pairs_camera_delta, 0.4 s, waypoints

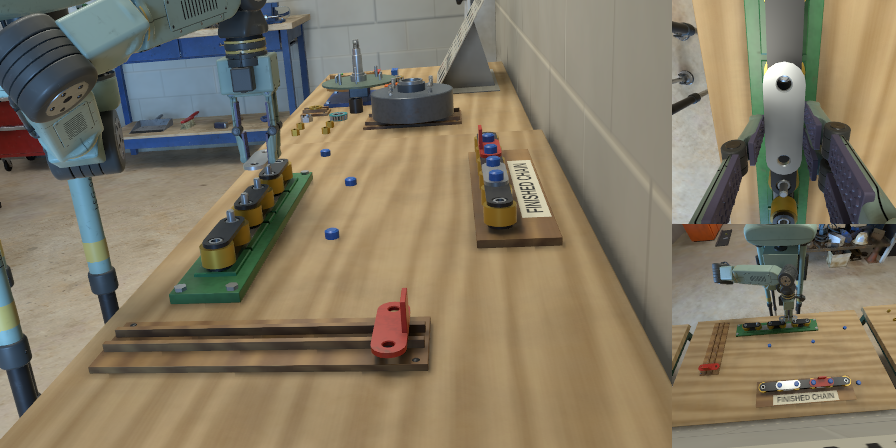R -122 -118 1184, 9 94 33, 99 -4 -16, 34. Base. Camera 380, -9 -94 -33

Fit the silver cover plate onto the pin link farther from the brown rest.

position x=+1 y=-1 z=+2 rotation rx=+0.4 ry=+0.1 rz=+0.0 grip=-12 | base forward=+0 left=+0 turn_left=+0.0
